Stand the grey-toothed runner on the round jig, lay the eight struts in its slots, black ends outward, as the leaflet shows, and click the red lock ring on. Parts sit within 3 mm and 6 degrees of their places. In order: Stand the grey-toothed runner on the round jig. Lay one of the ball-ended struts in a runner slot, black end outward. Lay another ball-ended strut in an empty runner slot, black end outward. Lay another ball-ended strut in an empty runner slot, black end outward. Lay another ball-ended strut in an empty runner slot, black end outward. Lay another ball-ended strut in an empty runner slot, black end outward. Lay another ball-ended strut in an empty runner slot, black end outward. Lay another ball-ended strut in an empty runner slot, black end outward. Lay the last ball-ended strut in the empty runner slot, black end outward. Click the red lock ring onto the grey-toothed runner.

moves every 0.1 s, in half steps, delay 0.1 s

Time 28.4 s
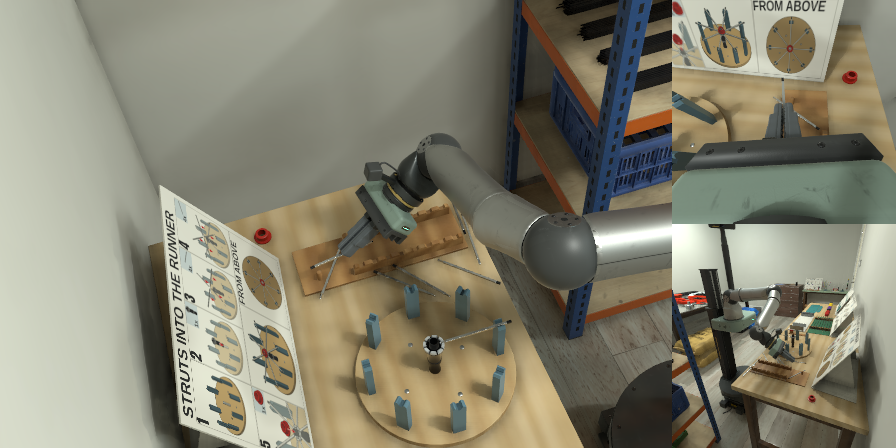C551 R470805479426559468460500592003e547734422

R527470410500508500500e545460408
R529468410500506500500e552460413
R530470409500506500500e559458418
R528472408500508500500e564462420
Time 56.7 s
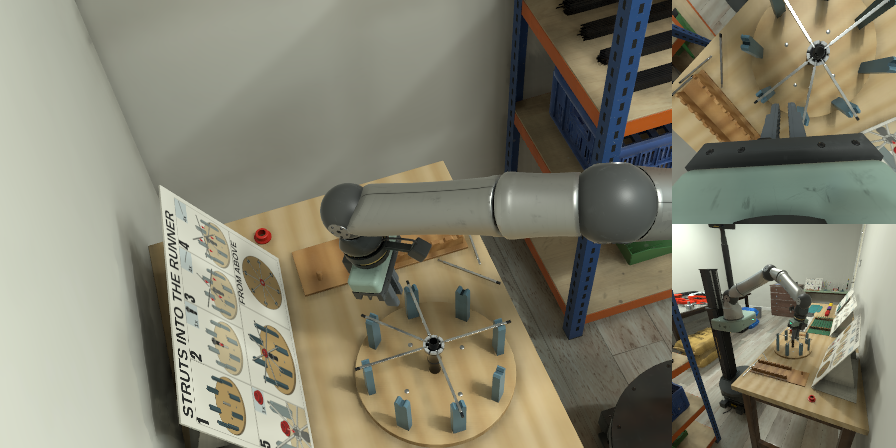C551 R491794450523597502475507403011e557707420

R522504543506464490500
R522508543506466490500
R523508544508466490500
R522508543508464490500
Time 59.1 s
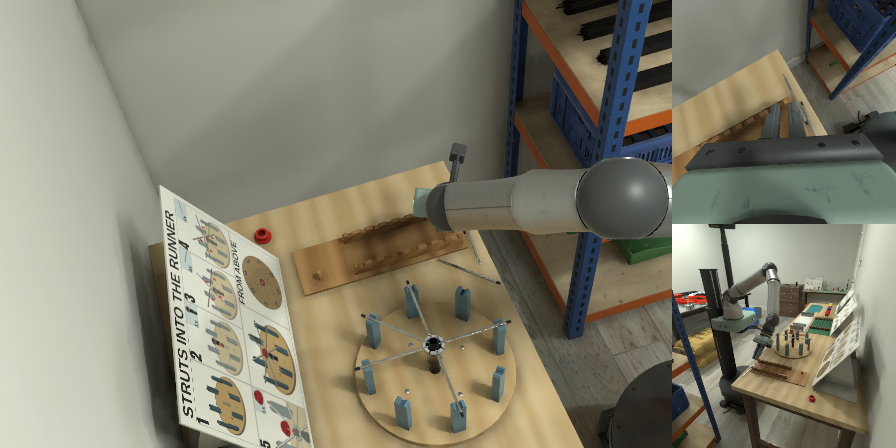C551 R515809508500575566599509490011e559704419

R515516538506466491500
R513516533505470493500
R511516526505476493500
R506514517504484495500
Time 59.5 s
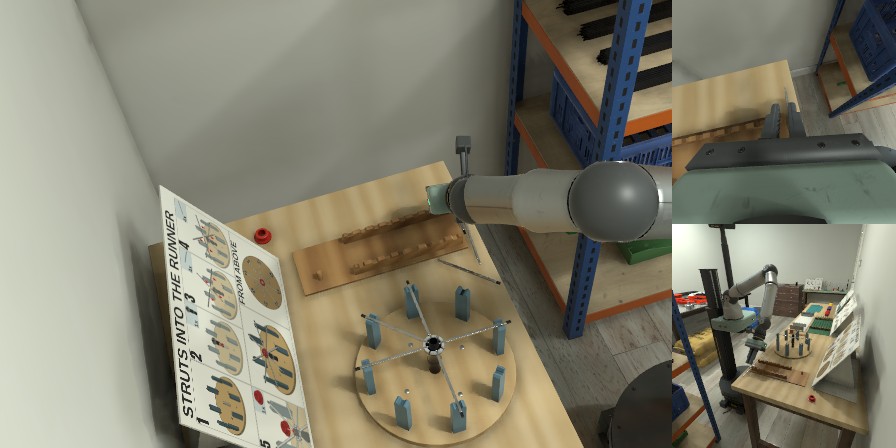C551 R518813516489573568599502514011e557706420

R503512508503492499500
R501508503
R501504503500498500500
hold
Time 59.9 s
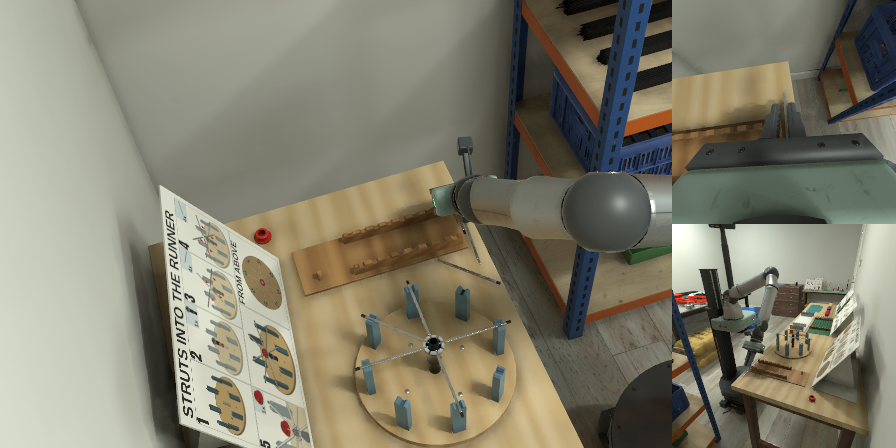C551 R519815517486572568598500520011e556710419

hold
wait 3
R498514510
R496526520
R494528521
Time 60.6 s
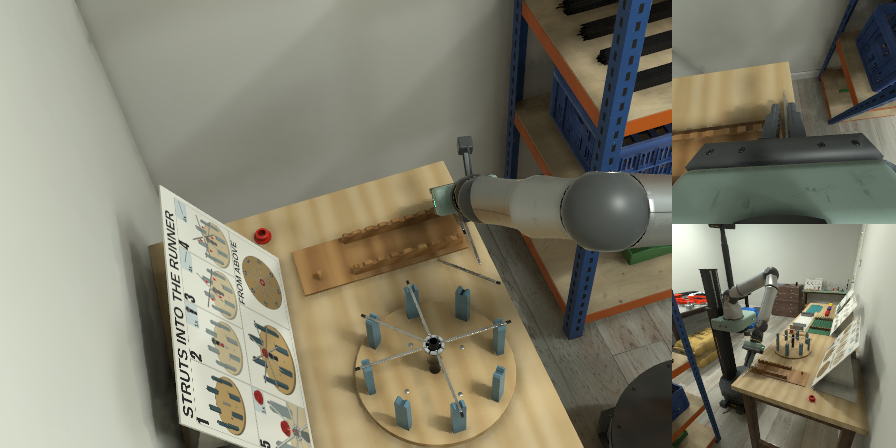C551 R519816518485572568598500521011e555711420

R496524516501500498500
R499520508
R501514503
R500506500
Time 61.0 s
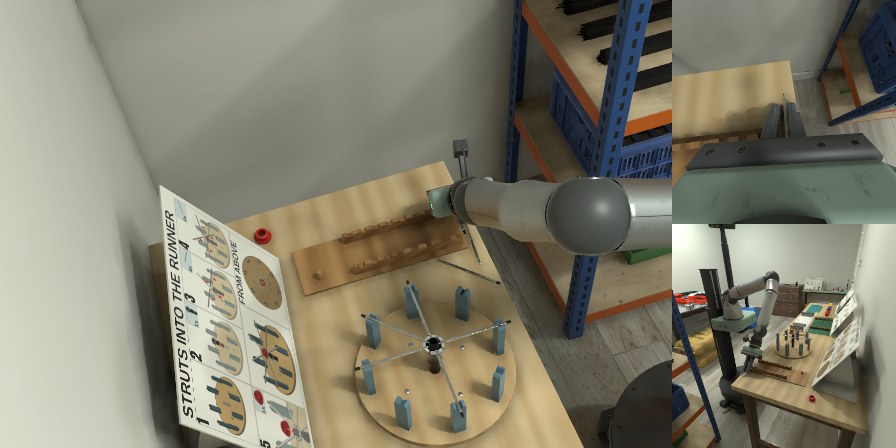C551 R518822522486572568598499521011e552716423

hold
R501504498500500500489
R501502498
hold
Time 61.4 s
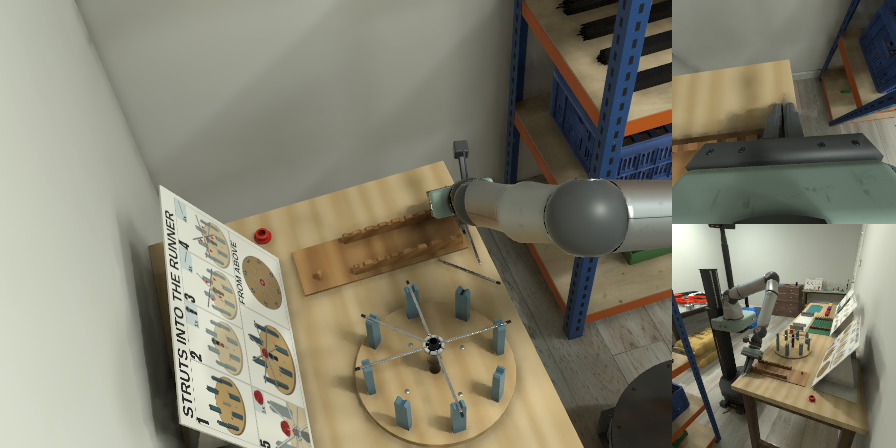C551 R518822522486572568598500520003e552717423

hold
R501476498
R499448491500498500500
R498430471500494500500
